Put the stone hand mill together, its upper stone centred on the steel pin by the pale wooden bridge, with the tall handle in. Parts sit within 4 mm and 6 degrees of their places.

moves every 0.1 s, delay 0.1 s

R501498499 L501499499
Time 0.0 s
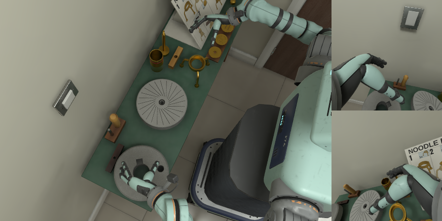C573 R539775402445544428428519567081t513490603i518589604m503590605e648768395 L489753283498562578600496505080t513510603i518411604m503411605e550773205

R499498495502499500500 L500500499
R495499488504499500500 L499502500499501500500
R488502477507498499500 L497506501498502500500
R479505466511496498500 L495510501497502500500
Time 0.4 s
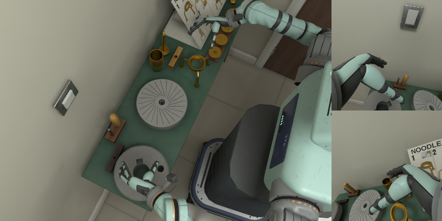C573 R538775399446547430427517567081t513490603i518589604m503590605e648769395 L488755283499563578600496504080t513510603i518411604m503411605e550773205

R472509460514495497500e471518492 L493515502495503500500
R469512458515494497500e464521487 L492519503494504500500
R470513456514494498500 L491523503494504500500
R472512454514495498500 L491524503493505500500
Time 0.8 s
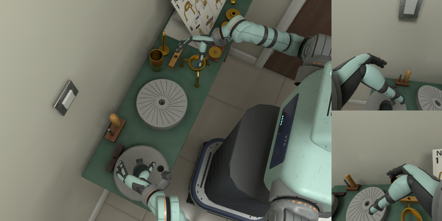C573 R524782379455564438422504562081t513490603i518589604m503590605e632778389 L485764285503569572600496499080t513510603i518411604m503411605e549773206

R477510452513496498500 L492525503492505500500
R481508450513495498500 L492525504492505501500
R486506447513495498500 L492525504492505501500
R491504446513495498500 L492524504493505500500
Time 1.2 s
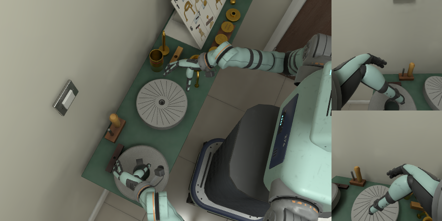C573 R516786360460575448418496557081t513490603i518589604m503590605e622784380 L481775286508577564600496492080t513510603i518411604m503411605e548773207

R496502445514495498500 L491524504493505500500
R500501444515494497500e477504483 L491525504492505500500
R501502445515494497500e471498499 L492525504492505500500
R498506447516494497500e463495502 L492525505493505501500
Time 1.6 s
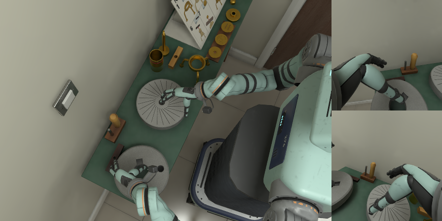C573 R515788336466587463414487549081t513490603i518589604m503590605e612787368 L477787287513583554599494485080t513510603i518411604m503411605e544772209

R493512449516494497500e458493497 L492525505492505501500
R488517450515494497500e461494484 L492525504492504500500
R486519451514494497500e467495472 L492525504493504500500
R486521451512495498500e470494467 L492525504493505501500
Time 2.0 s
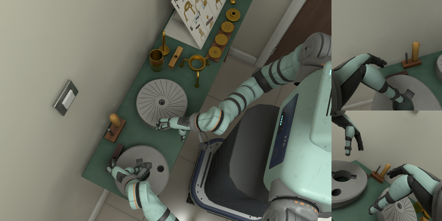C573 R510796311472595485409479536081t513490603i518589604m503590605e592784361 L472801289517589541597492477080t513510603i518411604m503411605e540772215

R486523452509496498500e472491469 L493524504492505501500
R486525453505497499500e467485476 L494523504492505500500
R487526456502498499500e462480482 L496520504494504500500
R488528461e462477482 L496516503495503501500
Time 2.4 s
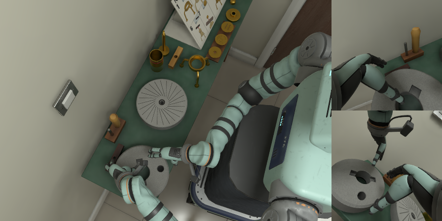C573 R505806293474596494407476530081t513490603i518589604m503590605e582780351 L469810290520593531595489472080t513510603i518411604m503411605e538772218

R490524469e469478483 L498512502496502500500
R494517480e479483487 L499506501498501500500
R498510490e488490493 L501502501
hold
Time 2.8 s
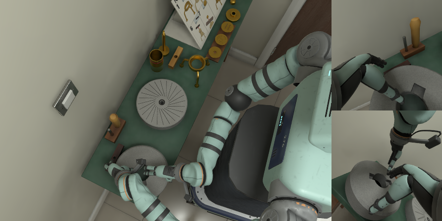C573 R501815281474596495407477529081t513490603i518589604m503590605e569772343 L468816290521594527595488470080t513510603i518411604m503411605e536772221

R501499501499500500500
L501498501499500500500
hold
R501499500
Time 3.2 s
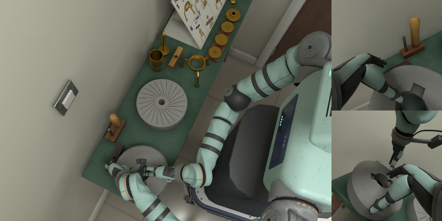C573 R500816280474596494407477530081t513490603i518589604m503590605e568771343 L468816290520594526595488470080t513510603i518411604m503411605e536772222

hold
hold
L503497501
hold
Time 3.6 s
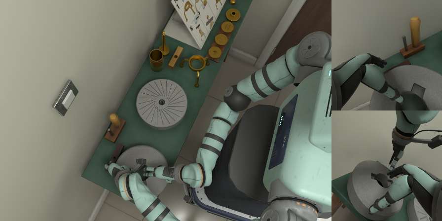C573 R500816280474596494407477530081t513490603i518589604m503590605e568771343 L468816290521594526595488470080t513510603i518411604m503411605e536772222

hold
hold
R501501501 L501501501
R501504502e495496502 L500504501
R502508502e491493503 L500509501500501501500
